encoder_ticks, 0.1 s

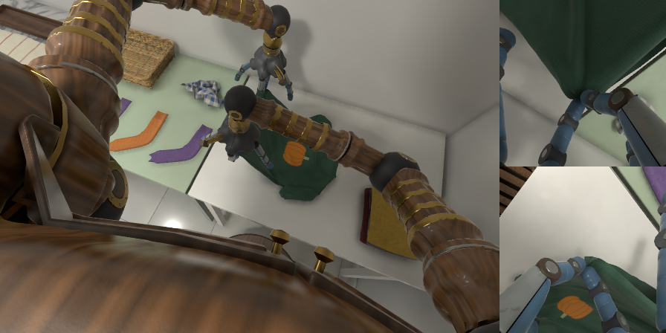R joints 4 49 -84 106 50 -100 94, 431 208 177, 0 8 -100, 100 0 0, 0, tips 0 -8 180, 128 0 172, 0 10 179, -124 0 174. L joints 34 90 -117 85 89 -66 53, 745 226 177, 0 9 -100, -100 -1 0, 0, tips 0 10 178, 115 0 177, 0 -9 181, -115 0 177. Torso joints 494. Base. Camera 94 24 915, 38 15 -91, 37 -93 0
2095,2606,1091,3252,2618,912,3116,0,0,-8,180,128,0,172,0,10,179,-124,0,174,2430,3069,712,3011,3058,1292,2646,0,0,10,178,115,0,177,0,-9,181,-115,0,177,494,0,0,2048

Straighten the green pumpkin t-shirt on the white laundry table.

2075,2608,1107,3242,2619,918,3118,0,0,18,161,129,0,171,0,-25,153,-129,0,170,2440,3074,714,3013,3059,1284,2637,0,0,-14,163,116,0,177,0,29,150,-115,0,177,494,0,0,2048
